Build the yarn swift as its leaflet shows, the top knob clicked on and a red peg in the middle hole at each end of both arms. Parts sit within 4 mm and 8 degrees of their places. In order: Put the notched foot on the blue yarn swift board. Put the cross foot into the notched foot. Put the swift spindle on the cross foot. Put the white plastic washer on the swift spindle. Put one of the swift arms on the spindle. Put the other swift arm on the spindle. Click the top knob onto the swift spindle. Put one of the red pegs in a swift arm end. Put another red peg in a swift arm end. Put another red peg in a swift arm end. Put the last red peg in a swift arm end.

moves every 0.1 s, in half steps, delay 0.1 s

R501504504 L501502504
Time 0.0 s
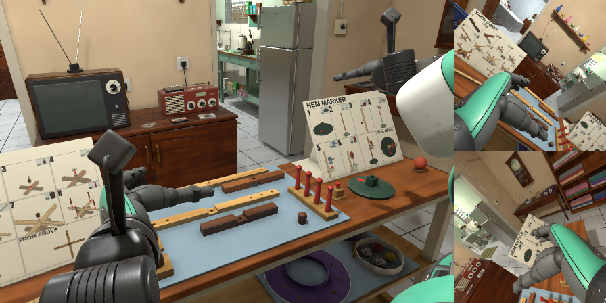C523 R581538444460529587591501542096t515488623i521606624m504606625r487607622l472604602e660523405 L482557347550521584586496450096t515512623i521394624m504394625r487393622l472396602e502623266

hold
Ri501500500r500489501l500498501
Ri502500500m501500500r500458494l502476507
Ri502500500m502500500r502437467l506446496
Rm502500500r503449447l507439468
Rr502477457l505461455
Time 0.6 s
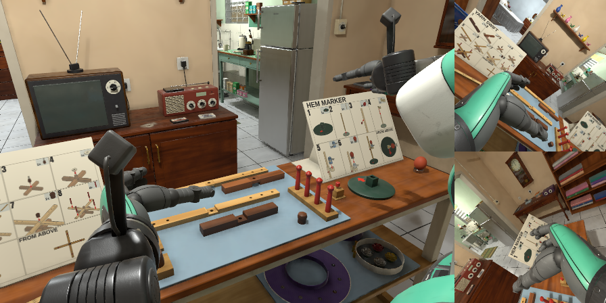C523 R581538444460529587591501542096t515488623i523605624m505606625r488562613l474577609e660523405 L482557347550521584586496450096t515512623i521394624m504394625r487393622l472396602e502623266

Rl501490465
Rr500500496l500501484
Rr500500498
Rr500501496l501500497 B503499500
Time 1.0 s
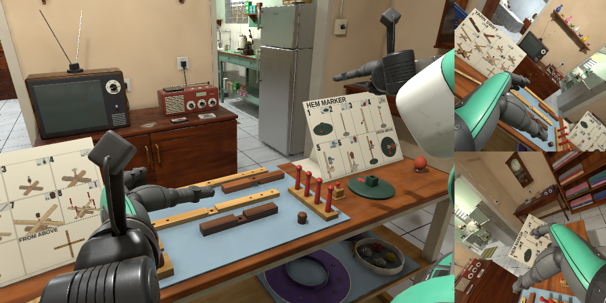C523 R581538444460529587591501542096t515488623i523606624m506606625r490539571l478539563e660523405 L482557347550521584586496450096t515512623i521394624m504394625r487393622l472396602e502623266

Rr500500498 B511495500
Rr500500498 L497502507 B522491500
Rr500500498 B529488500
B532487500
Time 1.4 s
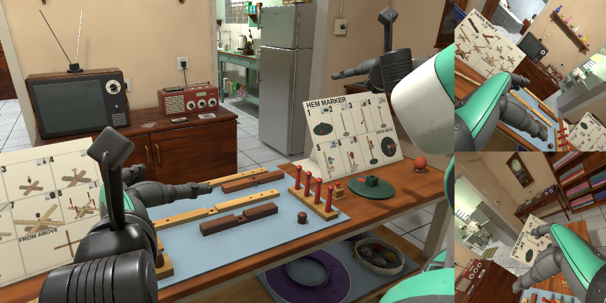C523 R580537447460529587591501542096t515488623i523606624m506606625r490540568l479539560e658522409 L481556350550521584587496450096t515512623i521394624m504394625r487393622l472396602e500623270

B530487500
B525488497
B513494500
hold
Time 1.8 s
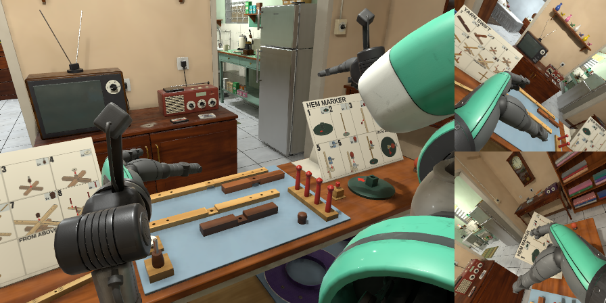C523 R576538461460529587591501542096t515488623i523606624m506606625r490540566l479539560e650520420 L477556364550522584586496450096t515512623i521394624m504394625r487393622l472396602e495623282

hold
hold
hold
hold
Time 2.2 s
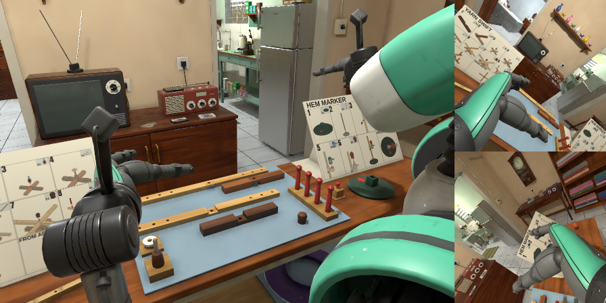C523 R573537460460529587591501542096t515488623i523606624m506606625r490540566l479539560e649520421 L474556363550521584586496450096t515512623i521394624m504394625r487393622l472396602e494623282

hold
hold
hold
hold
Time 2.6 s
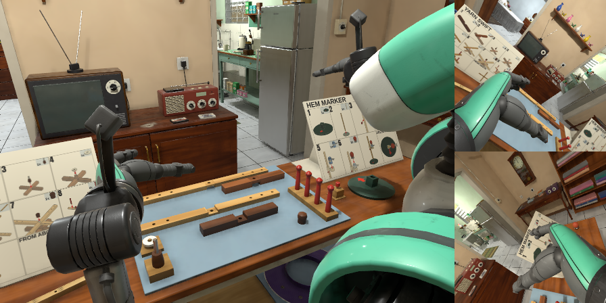C523 R573538461460529587591501542096t515488623i523606624m506606625r490540566l479539560e649520421 L474557364550521584587496450096t515512623i521394624m504394625r487393622l472396602e494623282

hold
hold
R495508503497498502500
R492518506492496506500e517514500
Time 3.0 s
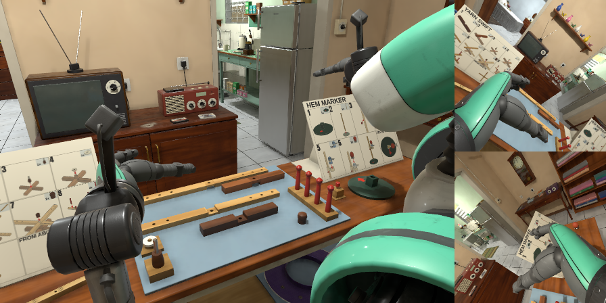C523 R574538461459529587591501542096t515488623i523606624m506606625r490540566l479539560e649520421 L475557364550521584587496450096t515512623i521394624m504394625r487393622l472396602e495623282

R487534509484494509500e520516501
R482548513476494515500e521522502
R476564512467492523500e525532507
R469576508458488530500e529538509
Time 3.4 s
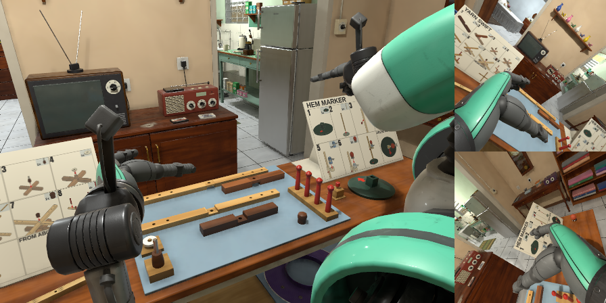C523 R571544462454535582589511545096t515488623i523606624m506606625r490540566l479539560e650522422 L475557364550521584587496450096t515512623i521394624m504394625r487393622l472396602e495623282

R460586499449488539500e533542511
R452592488441488545500e531550512
R443594475434490552500e530558515
R429590459425494561500e530564518
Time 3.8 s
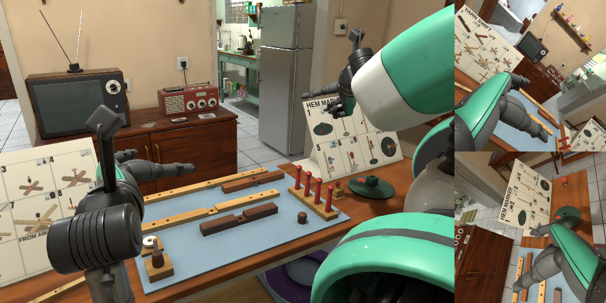C523 R564561461438545564577549541096t515488623i523606624m506606625r490540566l479539560e653528425 L475557364550521584587496450096t515512623i521394624m504394625r487393622l472396602e495623282

R419578445417500566500e527566520
R411560433411504571500e522572521
R405534428403508574500e519574520
R402508428395514577500e515580521
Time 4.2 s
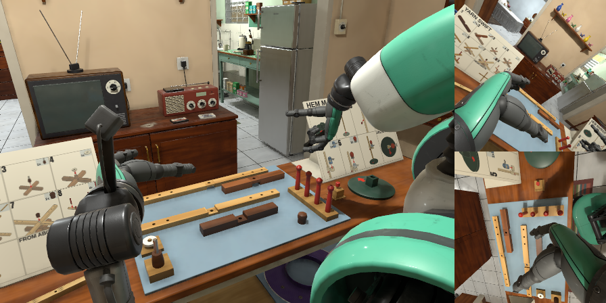C523 R548577450417540539543590500096t515488623i523606624m506606625r490540566l479539560e656538429 L475557364550521584587496450096t515512623i521394624m504394625r487393622l472396602e494623282

R403484436390520576500e511584522
R408464450385526572500e498622531
R413448471378528567500e490608527
R417442490376530561500e484570519
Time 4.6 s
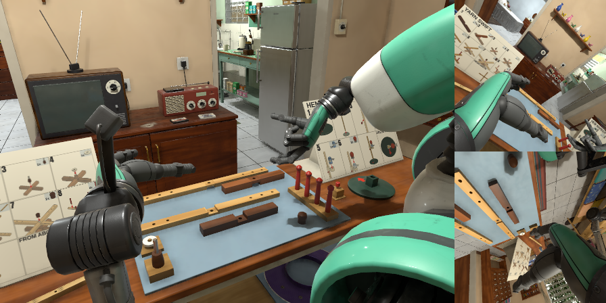C523 R531574437407517532489572431096t515488623i523606624m506606625r490540566l479539560e657557435 L475557364550521584587496450096t515512623i521394624m504394625r487393622l472396602e495623282

R428446519376534554500e485532510
R438458537379536547500
R446480555380538539500
R452500564384538531500
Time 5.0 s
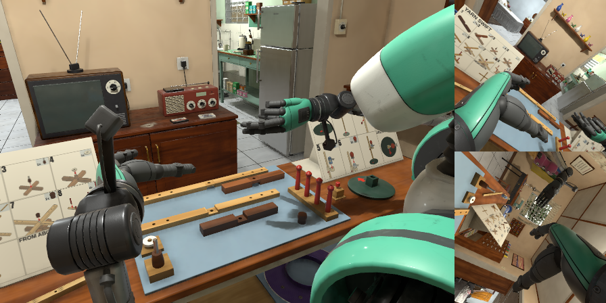C523 R518563439410512542456485411096t515488623i523606624m506606625r490540566l479539560e652571439 L475557364550521584587496450096t515512623i521394624m504394625r487393622l472396602e494623282

R459524563389536523500
R466546559396534515500
R470564551404534510500
R472574540415532504500
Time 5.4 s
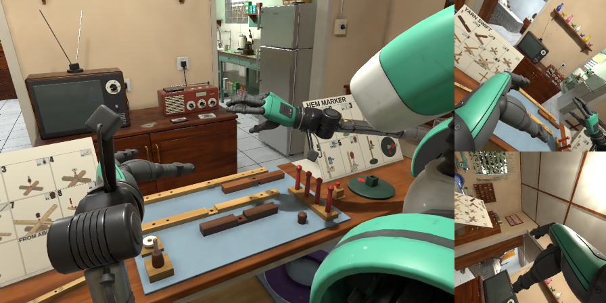C523 R511568452418534547447423463096t515488623i523606624m506606625r490540566l479539560e645580441 L475557364550521584587496450096t515512623i521394624m504394625r487393622l472396602e494623282

R475580527424528500500e477530502
R481580518434526498500e481520501
R487574509445522495500e484512502
R490564503457518494500e488510501
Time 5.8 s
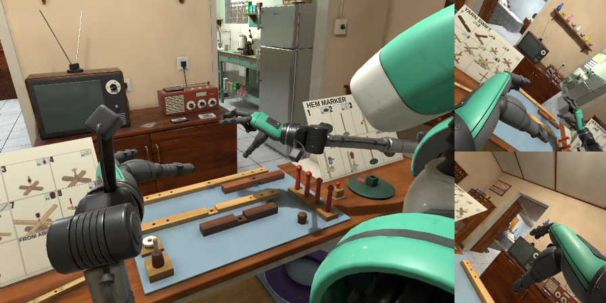C523 R507584457426556537447418521096t515488623i523606624m506606625r490540566l479539560e638588442 L475557364550521584587496450096t515512623i521394624m504394625r487393622l472396602e494623282

R490552500468514493500e491506501
R493536500478510493500
R497524500488506496500
R498512501494502499500
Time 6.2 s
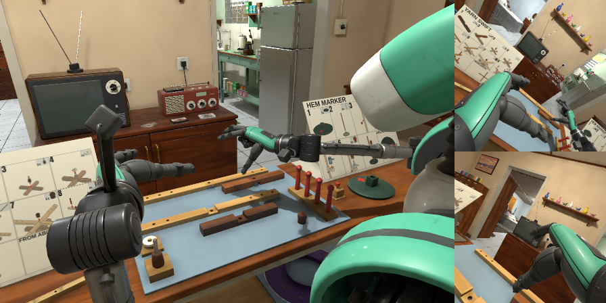C523 R506595457432567529448428546096t515488623i523606624m506606625r490540566l479539560e634591443 L475557364550521584587496450096t515512623i521394624m504394625r487393622l472396602e494623282

hold
hold
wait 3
R497504502
R495504503
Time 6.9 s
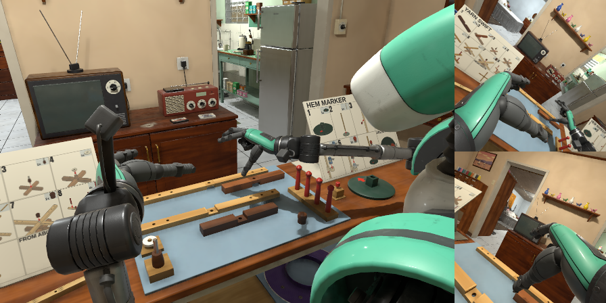C523 R506597457432568528448429548096t515488623i523606624m506606625r490540566l479539560e634592443 L475557364550521584587496450096t515512623i521394624m504394625r487393622l472396602e495623282

hold
R497504502
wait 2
R499508498497504495500t500505501i500491501m500494500 L493508497497502502500t500495501i500505501m500506500r500506500l500504502
R501512494493506490500t500511501i500486501m500489500 L489512491492504506500t500489501i500511501m500511500r500511500l500508504
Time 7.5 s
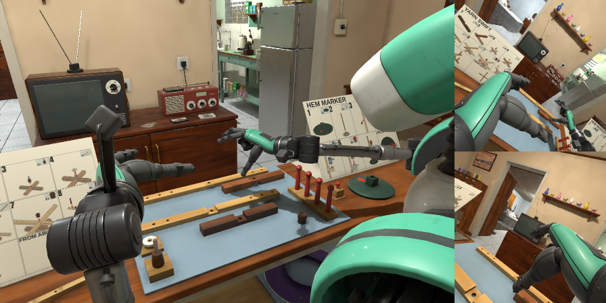C523 R505597457432568528448429548096t515488623i523606624m506606625r490540566l479539560e634592443 L475557364550521584587496450096t515512623i521394624m504394625r487393622l472396602e495623282

R504520488488510484500t500511501i500486500m500488500 L479522481484506512500t500489501i500512501m500512500r500512500l500508504
R507526483485516479500t500513500i501489500m500488500 L471528474478508518500t500487500i500512500m500512500r500512500
R507528478484518474500t500512500i501488500m500488500 L465534468473510521500t500488500i500511500m500512500r500512500l501506503
R507530478483518473500t500512500i500487500m500488500 L466534466471510521500t500488500i500511500m500512500r500512500l501510503
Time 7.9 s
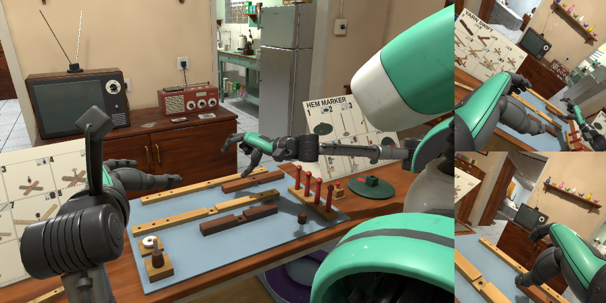C523 R507600454442577527445439557076t515501624i523589625m506593625r490540566l479539560e631593443 L471561360551533579585497447076t515499624i521408626m504407625r488407622l472404606e492620279

R506530481480518472500t500513500i500490500m500488500 L467534467472510520500t500498500i500500499m500501500r500506500l500509502
R508530480480518472500t500510500m500495500e463500507 L469532470475510520500t500488500i500505500m500502500r500505500l500509501
R508530480483518473500t500503500m500495500 L475526479482506516500t500499500i500502500m500503500r500502500l500501500
R507530483483518473500t500502500m500496500 L484516487487504509500t500497500i500505500m500505500r500504500l500504500
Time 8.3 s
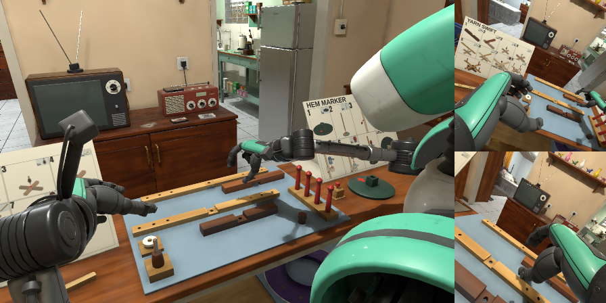C523 R510607449460589521444458571047t515516624i524576625m506579625r490540566l479539560e622594444 L465568352550555567581499441059t515489625i521415625m504415625r488418622l473415609e489615272

R507530483481518474500t500506499i499495499m500495499l500500499 L492510496493502505500t500500499i500503500m500505500
R506530481481516474500t500501500i499500500m500498500l500500499 Lt501485498i500508499m500503499
R506532481483516473500t500500501i500501500l500500501 Lt500499500i500502500m500502500
R506534481483518473500t500498500l500500501
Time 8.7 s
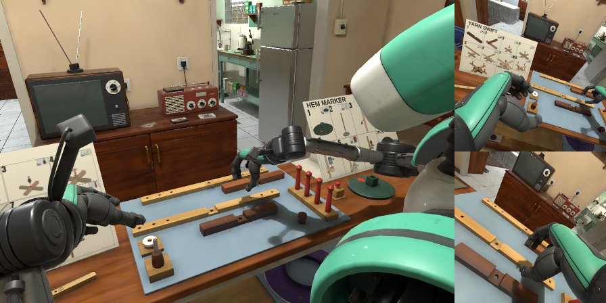C523 R512613445480597513448478582039t515520624i523573625m506575625r490540566l479539559e612596444 L463571350548561563580500440046t515483624i521422625m504421625r488421622l473419609e488613271

R507538483483518476500
R507544485485514479500
R504540492490508485500 Li500499500
R500532497495504493500
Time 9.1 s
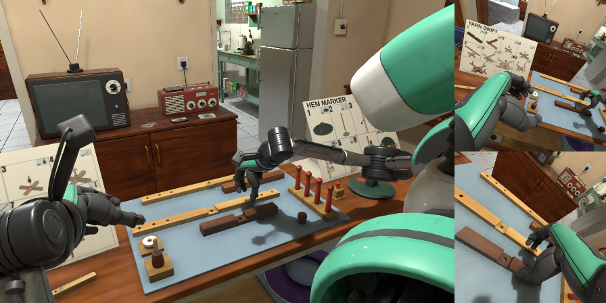C523 R515620440497600502455497589042t515518624i524575625m506575625r490540566l478539560e604599442 L463571350548561563580500440047t515484624i521422625m504422625r488421622l473419609e488613271

R498520501
hold
hold
hold
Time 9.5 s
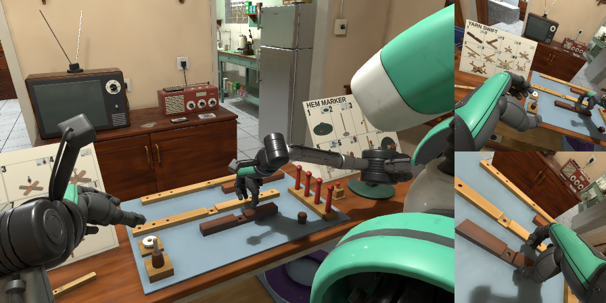C523 R515624439500600500457500590042t515518624i524575625m506575625r490540566l478539560e603600442 L463570350548561563580500440048t515485624i521422625m504422625r488421622l473419609e488613271

hold
L497502502
L495504503
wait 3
R501514502
R503526500499502498500e516500501
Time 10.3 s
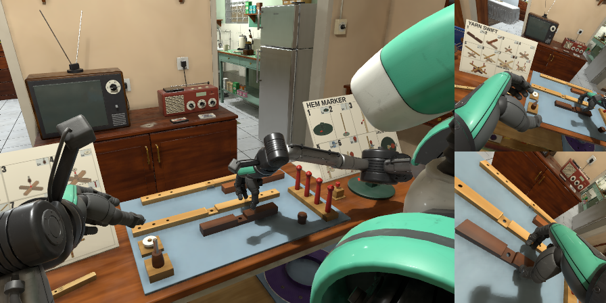C523 R515624440500600500457500590042t515518624i524575625m506575625r490540566l478539560e603600442 L462571350548561563580500440048t515485624i521422625m504422625r488421622l473419609e488613271

R504542502e520504501
R502548503t500502500i500498500m500498500
R501548502t500505500m500498499l500500499
R498534501t501515498i499493499m500493498r500501498l501500498
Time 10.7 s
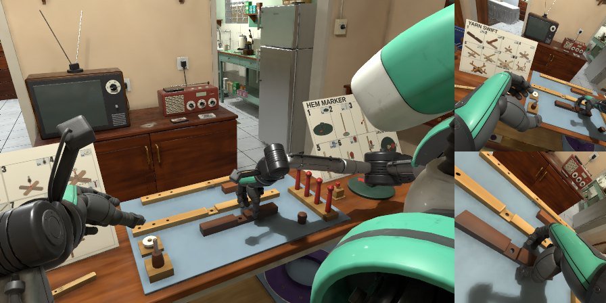C523 R516632439501600500458501591040t515519624i524574625m506574625r490540566l478539560e606601441 L462571350548561563580500440048t515485624i521422625m504422625r488421622l473419609e488613271

R498520501t500502500i500499500m500498500r500501500l501500500
Rt500497501m500501501r500500501
Rt499493501l500500501
Rt500500501i500498500m500498500
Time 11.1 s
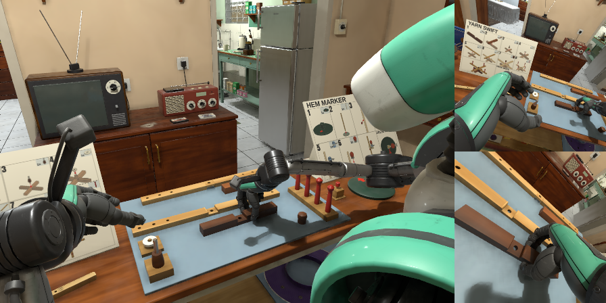C523 R516635439501600500458501591035t515523624i524572625m506572625r490540566l479539560e607603440 L462571350548561563580500440048t515485624i521422625m504422625r488421622l473419609e488613271

Rt500508500i500492500m500491500
Rt500512500i500489500m500488500
Rt500504499i500501500m500500499
Rt502518494i499496498m500495496r500500498l500500498
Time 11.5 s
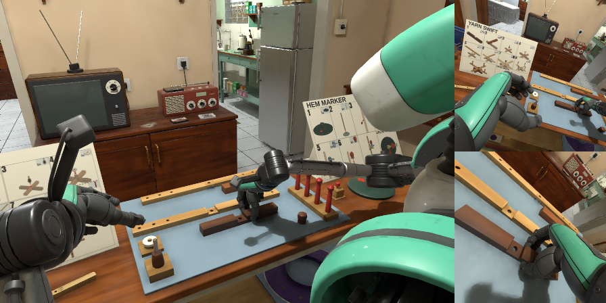C523 R516635440501600500458500591027t515525625i524567626m506566626r490540566l479539560e607603440 L462571350548561563580500440048t515485624i521422625m504422625r488421622l473419609e488613271

Rt503533486i498488495m499488493r500500497
Rt504537483i498481494m499482492l501500497
Ri498481494m499481492r500500497
Rt504536484i497478493m500479491r500500497l501501497
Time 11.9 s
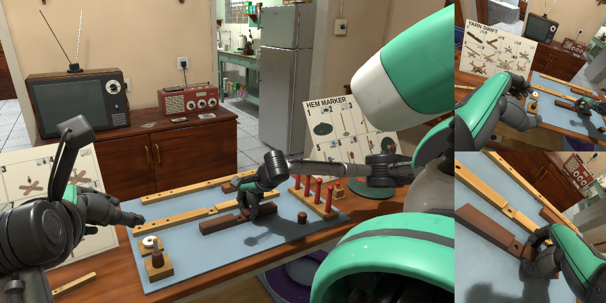C523 R516635439501600500458501591024t515530623i524569625m506569625r490540563l479539557e607603440 L462571350548561563580500440048t515485624i521422625m504422625r488421622l473419609e488613271

Rr500500497
Rt504536483r500500497l500500498
Ri498480493r500501497l500500498
R498492501
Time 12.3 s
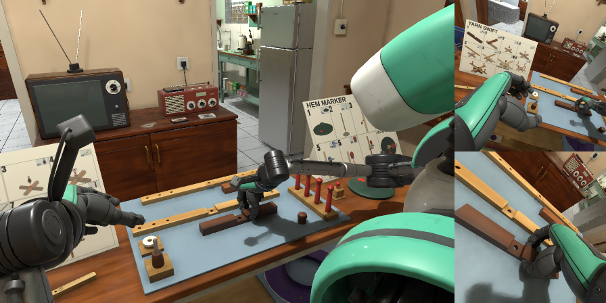C523 R516635439501600500458501591024t515529624i523568625m507568625r490540560l479540554e607603440 L462571350548561563580500440048t515485624i521422625m504422625r488421622l473419609e488613271

R500482500498496501500r500501498l500501498
R502478496498484501500
R505480494498470501500
R507486493498464501500r500501499l500501499
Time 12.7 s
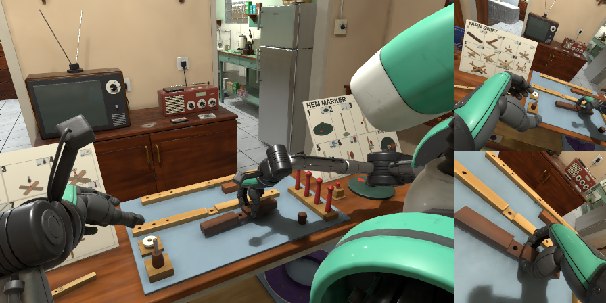C523 R517632439500600499451501587024t515529624i523568625m508568624r490541557l478541552e608602441 L462571350548561563580500440048t515485624i521422625m504422625r488421622l473419609e488613271

R506492491498462501500
R506496491498462501500
R507500490498462501500m498480492r499501499 L497504502
R509502491497464502500
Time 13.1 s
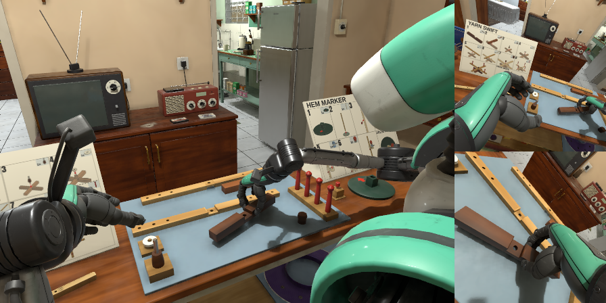C523 R519629437500600499429501571024t515529624i523568625m508568624r490542557l478542551e615599443 L462571350548561563580500440048t515485624i521422625m504422625r488421622l473419609e488613271

R509504491497464502500e545476508
R507504493498462501500e542474507
R506508491497462500500
R505516494496466501500
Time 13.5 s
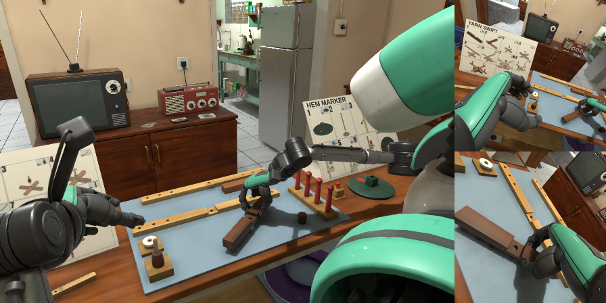C523 R520630434499600498413501549024t515529624i523568625m507568625r490542556l478542551e622595444 L462571350548561563580500440048t515485624i521422625m504422625r488421622l473419609e488614271

R504526495497472502500
R502528499498484501500
R500528500
R498518501
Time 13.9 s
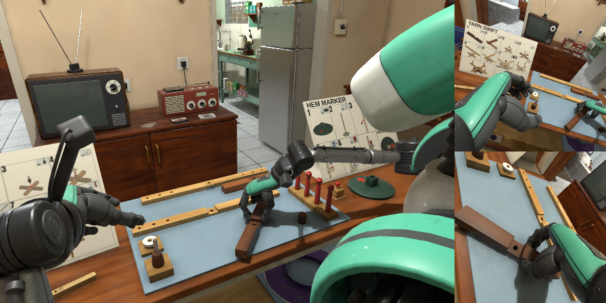C523 R521634433500600496406501534024t515529624i523568625m507568625r490542556l478542551e626594444 L462571350548561563580500440048t515485624i521422625m504422625r488421622l473419609e488613271

hold
hold
R498506501t503529488i499485495m499485494
Rt501510498i500495499m499495499
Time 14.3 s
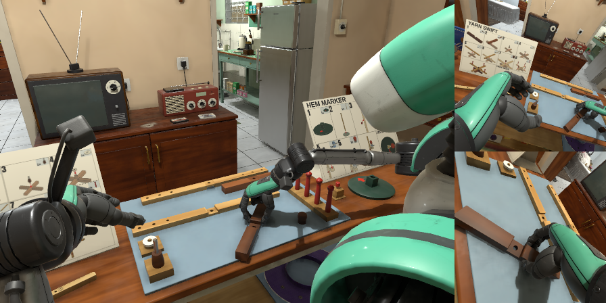C523 R521635433499600496406501534024t515529624i523568625m507568625r490542556l478542551e627595443 L462571350548561563580500440048t515485624i521422625m504422625r488421622l473419609e488613271

Rt500499500i500501500m500501500
Rt500499500i499502500
Rt500499500i499502500m501502500
Rt500499500i500502500m500502500
Rt500494500i500505500m500505500r500499501l500499501
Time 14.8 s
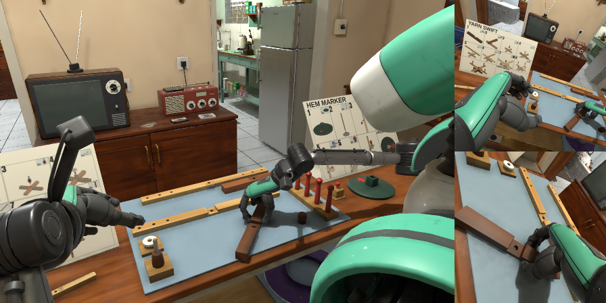C523 R521635433499600496406501535029t515526624i523570625m507570625r490542556l478542551e627595443 L462571350548561563580500440048t515485624i521422625m504422625r488421622l473419609e488613271

Rt500493500r501497503l500498504
Rt500495500i500502500m500502500r500499506l500499503
Ri501499500r500499505l501498503
Rl501499504
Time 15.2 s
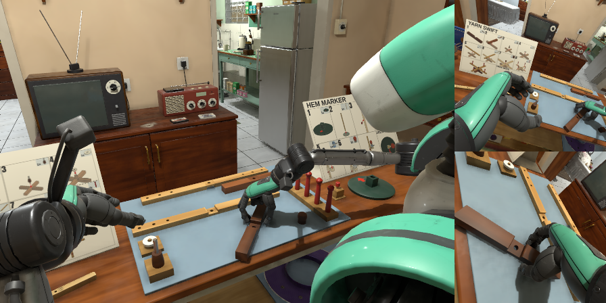C523 R521636433499600496406501535039t515520624i523575625m507574625r490540559l478540554e627595443 L462571350548561563580500440048t515485624i521422625m504422625r488421622l473419609e488613271

Rr500500502
Rr500500502l500501503
Rr500500502l500500502
Rr500500502
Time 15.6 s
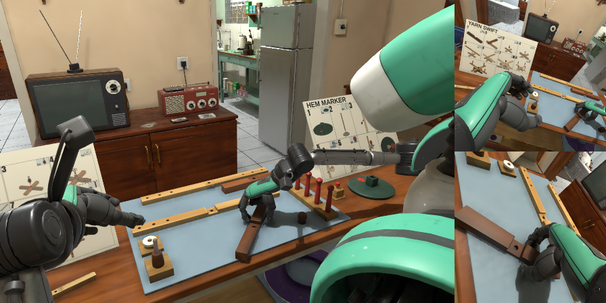C523 R521635433499600496406501535039t515520624i524573625m507574625r490540564l478539559e627595443 L462571350548561563580500440048t515485624i521422625m504422625r488421622l473419609e488613271

R498500501t500498500i500502500m499502500r500500502
R498490501
R498476504
R497456507
R498446514500504500500
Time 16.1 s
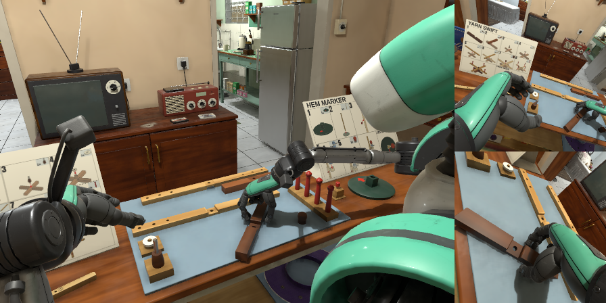C523 R521633433499600496406501535042t515518624i524575625m506576625r490540566l478539559e627594444 L462571350548561563580500440048t515485624i521422625m504422625r488421622l473419609e488613271

R496456535502514499500
R493474559502524499500
R490488579502532499500
R486492591502538499500 L498502504
